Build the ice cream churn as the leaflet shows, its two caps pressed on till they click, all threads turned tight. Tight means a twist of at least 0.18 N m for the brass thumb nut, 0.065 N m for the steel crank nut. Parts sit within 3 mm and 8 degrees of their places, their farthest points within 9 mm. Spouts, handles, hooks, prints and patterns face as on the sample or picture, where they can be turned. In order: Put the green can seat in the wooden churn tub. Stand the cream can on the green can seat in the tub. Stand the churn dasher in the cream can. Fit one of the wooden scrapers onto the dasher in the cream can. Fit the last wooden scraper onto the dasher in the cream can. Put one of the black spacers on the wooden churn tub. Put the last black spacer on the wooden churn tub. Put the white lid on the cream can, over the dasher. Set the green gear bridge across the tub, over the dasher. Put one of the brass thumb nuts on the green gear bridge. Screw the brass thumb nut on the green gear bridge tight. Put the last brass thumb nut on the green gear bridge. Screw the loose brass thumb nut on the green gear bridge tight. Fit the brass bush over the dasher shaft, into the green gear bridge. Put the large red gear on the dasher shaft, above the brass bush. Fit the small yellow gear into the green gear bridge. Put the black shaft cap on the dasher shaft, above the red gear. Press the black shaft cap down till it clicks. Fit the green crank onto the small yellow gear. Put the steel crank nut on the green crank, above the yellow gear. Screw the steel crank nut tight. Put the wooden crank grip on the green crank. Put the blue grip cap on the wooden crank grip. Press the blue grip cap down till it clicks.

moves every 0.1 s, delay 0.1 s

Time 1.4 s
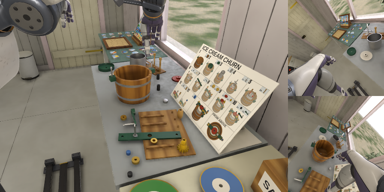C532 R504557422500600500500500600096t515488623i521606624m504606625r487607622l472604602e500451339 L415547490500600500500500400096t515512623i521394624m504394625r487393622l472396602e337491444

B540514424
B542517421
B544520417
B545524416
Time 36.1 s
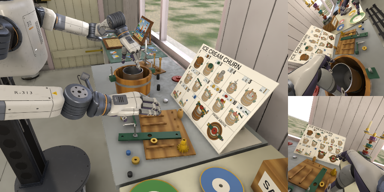C532 R497596381537583542589455510096t515488623i521606624m504606625r487607622l472604602e391540313 L483595476501600505426498568072t515512623i516395624m506456574r490460566l478461559e423576555

R531493568494486498500e562513519 Le500497502
R529488571490484497500e566502525
R524484572487483497500e565491529
R518482564485484497500
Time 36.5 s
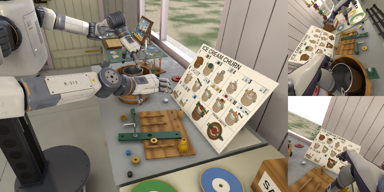C532 R510593409530587539583456534096t515488623i521606624m504606625r487607622l472604602e420545323 L483595476501600505426498568072t515512623i516395624m506456574r490460566l478461559e423575556

R513476556483487499500
R509472547481491502500e543475533
R501471540481493506500e537475534
R492473537480492508500e531476532
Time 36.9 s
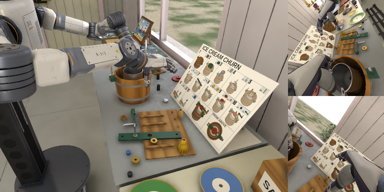C532 R513584428524595522577468555096t515488623i521606624m504606625r487607622l472604602e438536335 L483595476501600505426498568072t515512623i516395624m506456574r490460566l478461559e423575556

R483474534481490508500
R478476528482489508500
R480482514489495509500e512487518
R484489500495502509500e504500505
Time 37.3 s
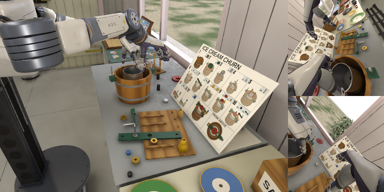C532 R506575438512599502572490568096t515488623i521606624m504606625r487607622l472604602e446527346 L483595476501600505426498568072t515512623i516395624m506456574r490460566l478461559e423575556

R489496490499507508500e500512497
R492497489499506507500e498511494
R494498491499505506500e500509498
R495498495500504504500e499505498
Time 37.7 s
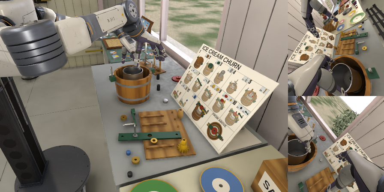C532 R502574434502600500578499563096t515488623i521606624m504606625r487607622l472604602e446531344 L483595476501600505426498568072t515512623i516395624m506456574r490460566l478461559e423575556

R497499497e499504498
R499499498500501501500
hold
hold
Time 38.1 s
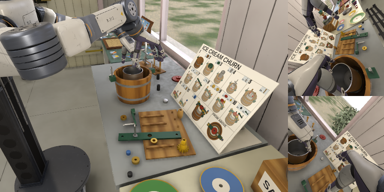C532 R501573433500600500579500561096t515488623i521606624m504606625r487607622l472604602e445532344 L483595476501600505426498568072t515512623i516395624m506456574r490460566l478461559e423575556

hold
hold
R508497503500494500500 L501493508500496500500t500488501i500512501
R517495505500488500500 L503486518500492500500
R529500510500481500500 L507484534499488500500t500487500i500513500
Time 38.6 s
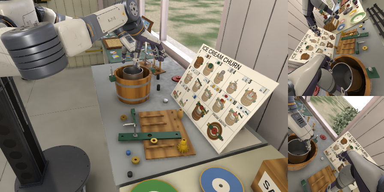C532 R504572434500600500575500566096t515488623i521606624m504606625r487607622l472604602e447532345 L483593478501600505423498564057t515503624i516405625m506456574r490460566l478461559e422574557

R537508513500477500500 L509489547499485500500t499488500i499512500
R540515513500475500500 L511493558498481499500t499486500i499514500
R537518512500475499500 L512494565499479499500t500486500i500513500
R528519509500479499500 L512494568499478499500t500488500i500512500
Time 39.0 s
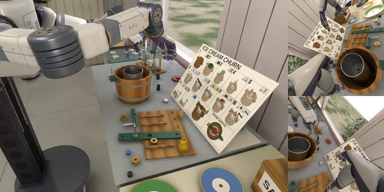C532 R518577438499600500551501586096t515488623i521606624m504606625r487607622l472604602e454537355 L487590498501600503411500545033t515487624i515421625m506456574r490460566l478461559e415572566

R518517506501484499500 L512493568499478499500t500490500i500512500
R509511502500491499500 L512493568499478499500t500491500i500511500
L512494567499478499500t500491500i500505500
L512494567499478499500t500501500
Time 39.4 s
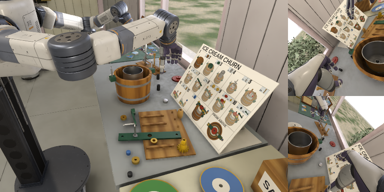C532 R523581440500600500538500593096t515488623i521606624m504606625r487607622l472604602e457541361 L492587524501600502402501518015t515475624i515433625m506457574r490460566l478461559e406569575

R500500500500500500500 L512494568499478498500t501495499i501508498m500500499r500500499
L512494569500478498500t500497500i500502500m500500501r500499500e485490513
L512494569500478498500t501493499i501506499m501500500r500500499e488489511
L512494567500479499500t501486496i501512496m500500497r500500497l500500498
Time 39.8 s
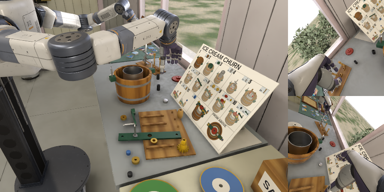C532 R523582440500600500538500593096t515488623i521606624m504606625r487607622l472604602e457541361 L497585550503600501401503489009t515471624i516437625m506457574r490460566l478461559e400566580

L512494565500479498500t500498500i500502500m500499500r500501500l501500500
L511497560500481498500t500494499i500505499m500500499r500500499l501500499
L509501552500483498500t499507503i498491503m500500502r500500502l500500501
L506509535500488499500i499493502
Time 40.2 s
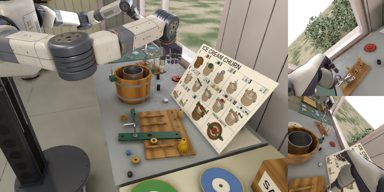C532 R523581440500600500538500593096t515488623i521606624m504606625r487607622l472604602e457541361 L501584573504600501407505465000t515465623i516443624m506456573r490460565l479461558e399564581

L504515520501492500500t500506501
L502513507501496500500
L501507502t500501500
hold
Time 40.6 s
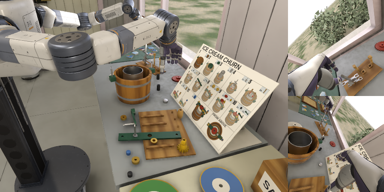C532 R523581440500600500538500593096t515488623i521606624m504606625r487607622l472604602e457541361 L502588578504600502409505458009t515471624i515436626m506456574r490460566l478461559e399565581

hold
hold
L499504500
L499509500
L499514500
